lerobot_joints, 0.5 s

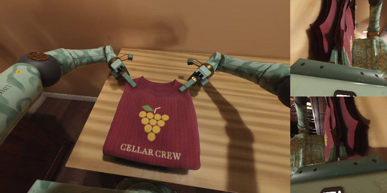R joints 97 26 -111 50 -53 119 -86, 531 -120 65, -59 74 -32, 45 -2 -90, 8. L joints 97 19 -115 43 -51 123 88, 536 93 66, -63 -72 -31, -45 2 89, 8. Torso joints 210. Base. Head 6 53. Camera 199 7 434, 60 6 -80, 10 -99 0
{"right_j1.pos": 96.6, "right_j2.pos": 25.8, "right_j3.pos": -110.8, "right_j4.pos": 49.8, "right_j5.pos": -52.8, "right_j6.pos": 119.0, "right_j7.pos": -86.4, "right_grip.pos": 7, "left_j1.pos": 97.1, "left_j2.pos": 19.0, "left_j3.pos": -114.9, "left_j4.pos": 43.2, "left_j5.pos": -51.0, "left_j6.pos": 123.1, "left_j7.pos": 88.4, "left_grip.pos": 8, "t1.pos": 210.0, "forward.pos": 0.0, "left.pos": 0.0, "turn_left.pos": 0.0, "pan.pos": 5.8, "tilt.pos": 52.8}

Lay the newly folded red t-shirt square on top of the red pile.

{"right_j1.pos": 97.1, "right_j2.pos": 26.8, "right_j3.pos": -110.5, "right_j4.pos": 51.9, "right_j5.pos": -52.4, "right_j6.pos": 117.8, "right_j7.pos": -85.0, "right_grip.pos": 17, "left_j1.pos": 97.8, "left_j2.pos": 20.0, "left_j3.pos": -114.6, "left_j4.pos": 45.4, "left_j5.pos": -50.4, "left_j6.pos": 121.8, "left_j7.pos": 89.8, "left_grip.pos": 17, "t1.pos": 210.0, "forward.pos": 0.0, "left.pos": 0.0, "turn_left.pos": 0.0, "pan.pos": 5.8, "tilt.pos": 52.8}
